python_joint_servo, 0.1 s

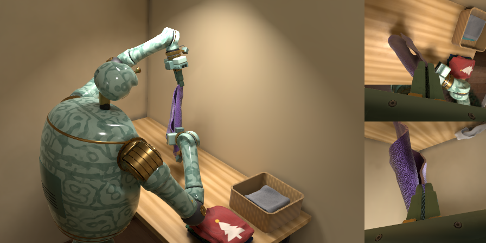R joints 40 15 -41 119 68 -69 12, 461 77 247, 36 87 -33, -93 38 0, 3. L joints 118 28 -71 75 153 -130 -79, 532 131 463, 13 -29 -95, -3 -96 28, 3. Torso joints 319. Base. Camera -548 -1109 1041, 60 68 -42, 76 -64 6
right.servo_j([0.699, 0.253, -0.709, 2.078, 1.191, -1.204, 0.208])
right.gripper.move(0.003)
left.servo_j([2.055, 0.496, -1.240, 1.309, 2.666, -2.271, -1.386])
left.gripper.move(0.003)
torso.move(0.319)
base.move(0.000, 0.000, 0.000)

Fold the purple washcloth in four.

right.servo_j([0.773, 0.305, -0.713, 2.100, 1.298, -1.297, 0.280])
right.gripper.move(0.000)
left.servo_j([2.070, 0.526, -1.267, 1.363, 2.643, -2.230, -1.283])
left.gripper.move(0.000)
